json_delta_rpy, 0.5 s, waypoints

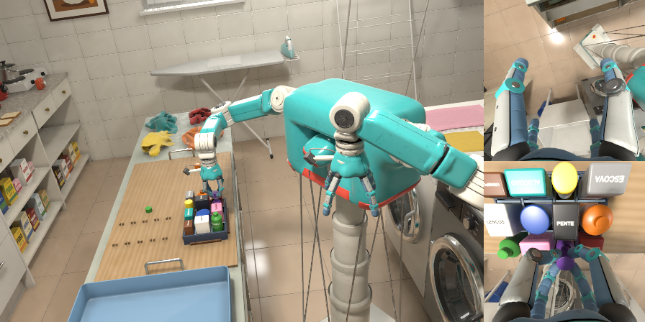R 352 -348 130, 1 1 -100, -97 -25 -1, 20, tips 0 -14 122, 16 0 122, 0 19 123, -16 0 122. L 327 321 422, 0 0 -100, 0 -100 0, 126, tips 0 73 123, 73 0 123, 0 -73 123, -73 0 123. Base. Camera 935 913 996, -44 -76 -47, -83 55 -12

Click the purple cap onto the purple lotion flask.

{"right": {"position": {"x": -0.8, "y": -0.4, "z": -13.4}, "rotation": {"roll": -1.1, "pitch": -0.3, "yaw": 0.0}, "grip": 0.04, "thumb": {"thumb_x": 0.0, "thumb_y": 25.1, "thumb_z": -17.1}, "index": {"index_x": -37.0, "index_y": 4.0, "index_z": -31.0}, "middle": {"middle_x": 0.0, "middle_y": -40.9, "middle_z": -35.0}, "ring": {"ring_x": 36.0, "ring_y": 4.0, "ring_z": -30.0}}, "left": {"position": {"x": -0.3, "y": -0.1, "z": 0.1}}, "base": {"forward": 0.1, "left": 0.0, "turn_left": 0.0}}
